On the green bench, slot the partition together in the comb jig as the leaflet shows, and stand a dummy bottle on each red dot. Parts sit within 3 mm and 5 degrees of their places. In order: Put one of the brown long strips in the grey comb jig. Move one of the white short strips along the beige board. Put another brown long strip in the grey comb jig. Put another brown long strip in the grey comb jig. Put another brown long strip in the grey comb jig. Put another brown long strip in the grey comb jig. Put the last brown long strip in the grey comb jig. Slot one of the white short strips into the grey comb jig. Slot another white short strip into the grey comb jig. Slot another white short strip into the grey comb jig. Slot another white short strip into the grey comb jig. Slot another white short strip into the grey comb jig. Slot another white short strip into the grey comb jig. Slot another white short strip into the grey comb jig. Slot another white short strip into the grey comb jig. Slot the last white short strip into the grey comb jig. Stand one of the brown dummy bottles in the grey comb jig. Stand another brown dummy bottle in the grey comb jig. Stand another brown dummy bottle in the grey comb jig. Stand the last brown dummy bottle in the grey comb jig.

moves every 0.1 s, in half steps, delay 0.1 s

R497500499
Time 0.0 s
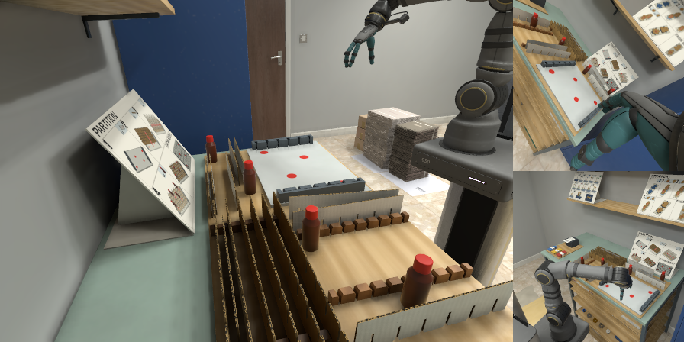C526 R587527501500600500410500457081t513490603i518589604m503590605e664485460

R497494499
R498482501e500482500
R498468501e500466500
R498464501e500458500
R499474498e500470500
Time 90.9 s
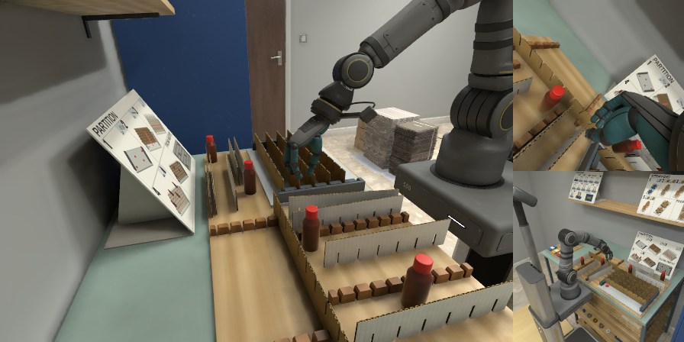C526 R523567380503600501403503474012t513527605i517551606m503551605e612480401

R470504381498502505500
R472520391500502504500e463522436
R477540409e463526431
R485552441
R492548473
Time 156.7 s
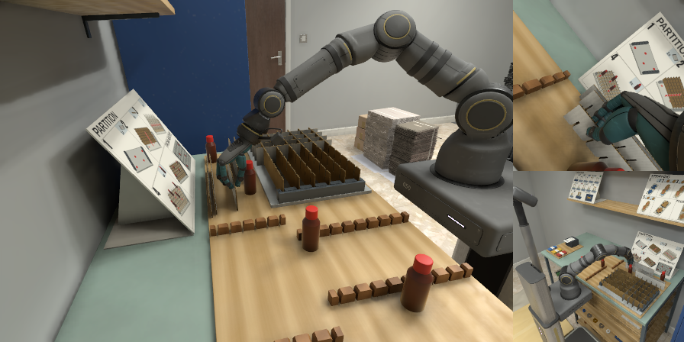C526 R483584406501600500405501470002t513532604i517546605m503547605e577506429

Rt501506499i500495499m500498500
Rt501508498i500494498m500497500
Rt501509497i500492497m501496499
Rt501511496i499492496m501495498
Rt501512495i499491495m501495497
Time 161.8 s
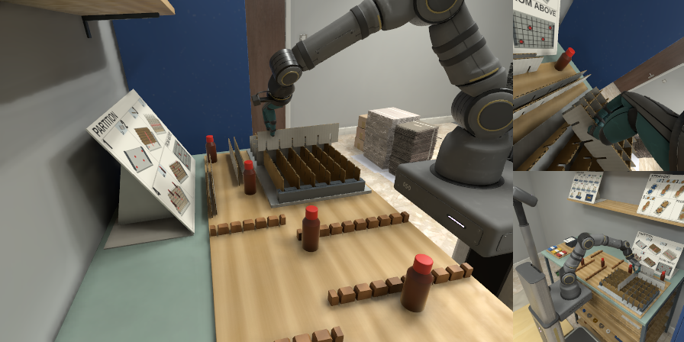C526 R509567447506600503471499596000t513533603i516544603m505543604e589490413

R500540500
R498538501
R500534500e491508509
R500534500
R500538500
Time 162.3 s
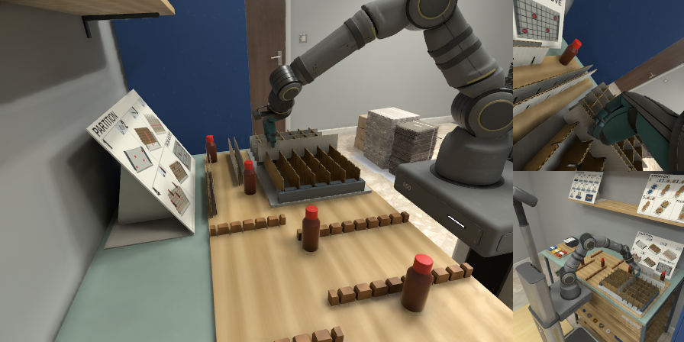C526 R509575447506600503471499596000t513533603i516544603m505543604e586492413

R498536501
R500528500
R500514500
R500506500
hold
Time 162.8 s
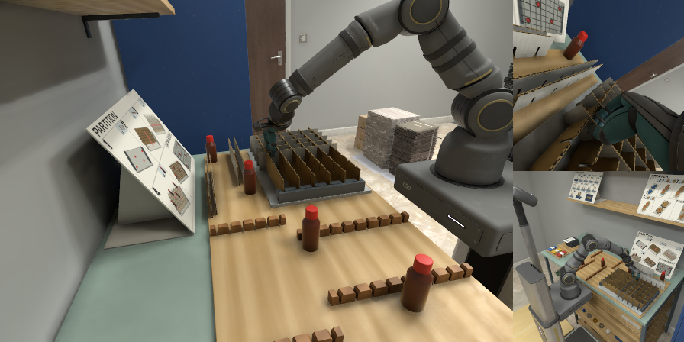C526 R509582447506600503471499596000t513533603i516544603m505543604e583494414

hold
Rt500501500i500500501m500501500
Rt501500500i500500501m500499500
Rt500499500i500501500m500501500
R500500500t500499500i500501499m500501500
R500496500t500498500i500502499m500502500
R500490500
R500472500
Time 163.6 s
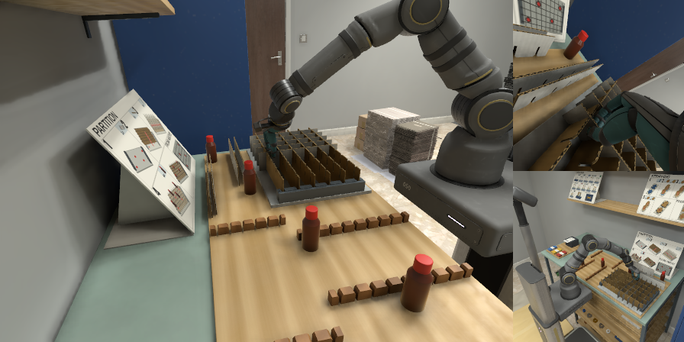C526 R509582447506600503471499596003t513530604i516546604m505545604e583494414

R498452501t500499500i500502501m500504500
R498432501t500498501i501503502m499505501
R500426500i501504501
R500436500m499503501
R500452500i501502500
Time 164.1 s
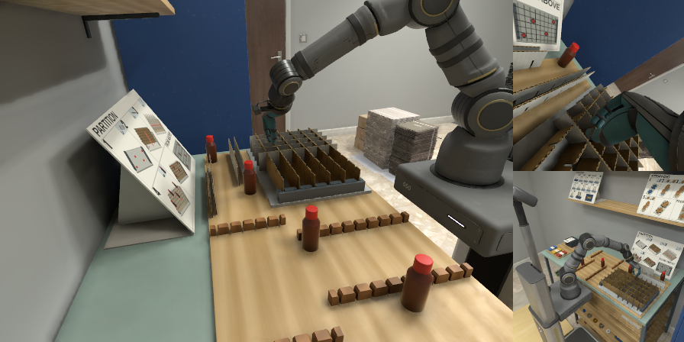C526 R509570447506600503471499596010t513528604i517550605m504550605e587491413

R500474500
hold
hold
hold
B500499500
B500492500
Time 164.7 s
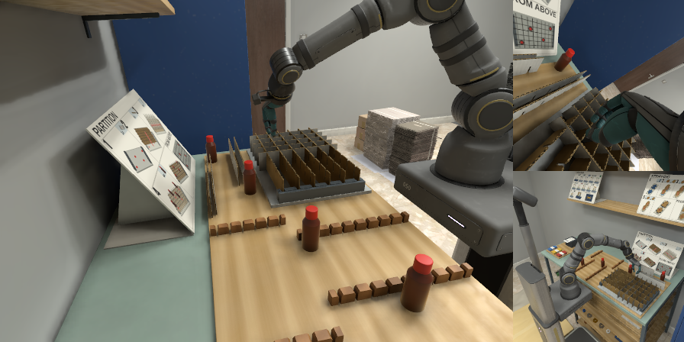C526 R509565447506600503471499596012t513527605i518551605m503551605e589489413

R499500503 B500479500
B500464500
B499452499
B499444499
B499441499
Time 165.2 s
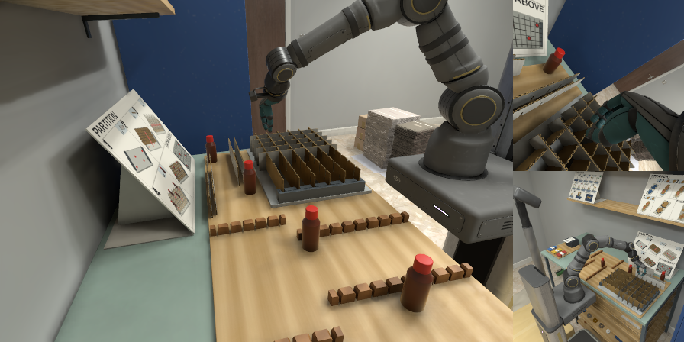C526 R507565461506600503471499596012t513527605i518551605m503551605e587490426

B500442500
B500448500
B500458500
B499472500
B500487500
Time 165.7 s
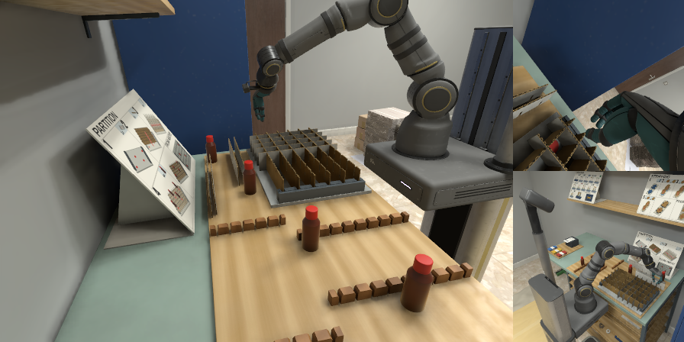C526 R501565489506600502471499596012t513527605i518551605m503552605e582489454

hold
hold
hold
hold
hold
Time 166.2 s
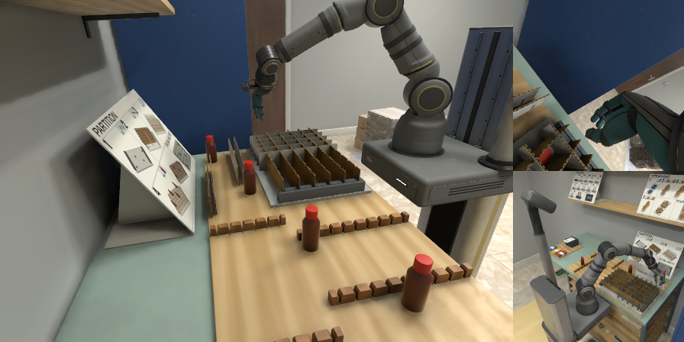C526 R501565492506600503471499596012t513527605i518551605m503552605e581489457

hold
R496500495500494500500
R493502490497486499500
R486504480496474497500
R481506474495466498500
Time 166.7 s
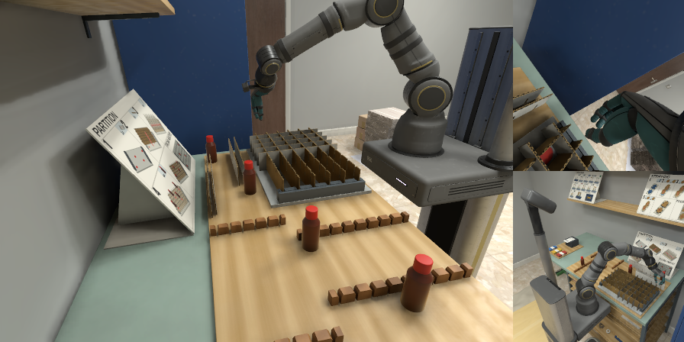C526 R500565491506600502466500594012t513527605i518551605m503552605e581489457

R478506468495462498500
R478506468495460498500
R477506466495458498500
R476508469493458499500
R476508467493458499500
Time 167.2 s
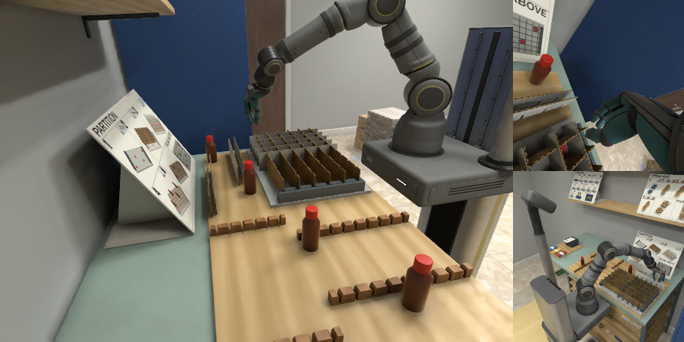C526 R495567483508600500439504579012t513527605i518551605m503552605e582489458

R476508469492458497500
R477506466494458496500
R477508466495458498500
R476508467495458498500
R476508469494458496500
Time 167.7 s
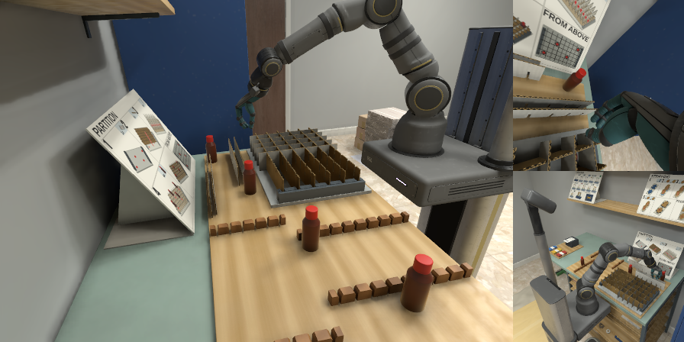C526 R490569476510599499417509555012t513527605i518551605m503552605e582490460

R476506467496458495500
R477508466497458495500
R477508466497458495500
R476508467497458495500
R476508469497460495500
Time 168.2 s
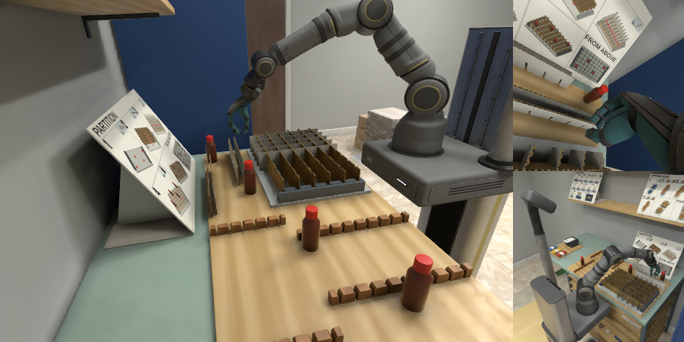C526 R485571468514599500404514525012t513527605i518551605m503552605e578493465

R477508466497460493500
R477508466495458494500
R477508466496458495500
R479510470497458495500e472540525
R480512472497462495500
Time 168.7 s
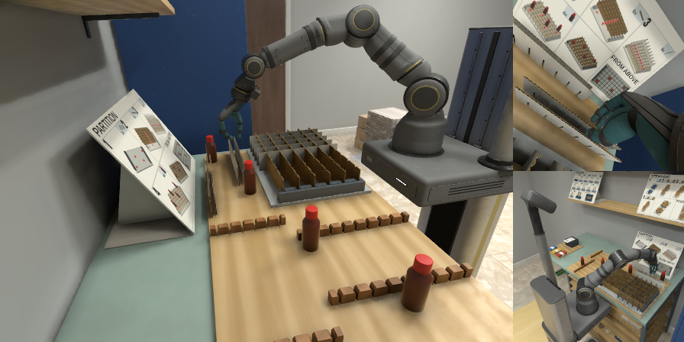C526 R480573461519598503402519492012t513527605i518551605m503552605e573500470

R485518478498472496500
R489522485
R496516491500494500500
hold
R500502500
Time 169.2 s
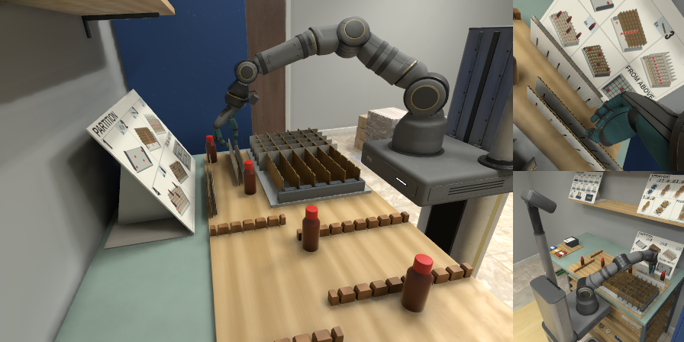C526 R477576457520598505405521476012t513527605i518551605m503552605e568507472

hold
hold
Rt500502500i500498500m500497500
hold
Rm500498500
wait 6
R499510498
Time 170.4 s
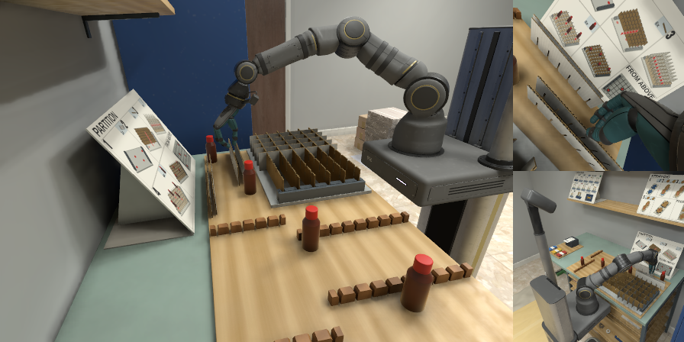C526 R477576457520598505405521476008t513529605i518549605m503549605e568507472

R501520497
R501526497
R500522500
R500514500
R498510501
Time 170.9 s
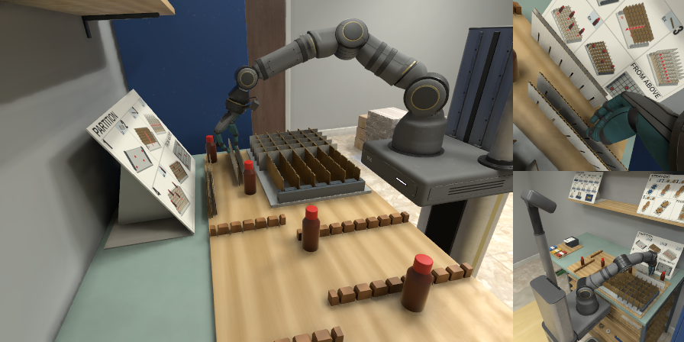C526 R477581457520598505405521476008t513529605i518549605m503549605e567508472

R497506499
R493502499
R490500498
R490500498
R493504499
